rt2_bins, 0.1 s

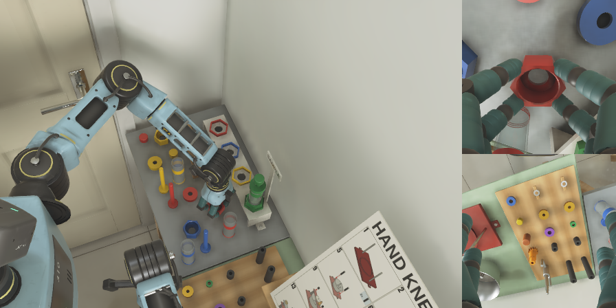R 284 29 282, 0 0 -100, 0 100 0, 112, tips 19 -66 131, 19 66 131, -19 66 131, -19 -66 131. L 433 347 40, 0 0 -100, 68 74 1, 25, tips 19 19 130, 19 -22 131, -19 -21 131, -19 19 131. Base. Camera 359 -248 1308, 9 51 -85, 100 -8 5

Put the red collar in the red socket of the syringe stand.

0 128 128 128 128 128 128 0 128 128 128 128 128 128 128 128 128 128 128 128 130 141 136 128 128 134 232 128 128 128 128 128 128 128 128 128 128 128 128 128 128 128
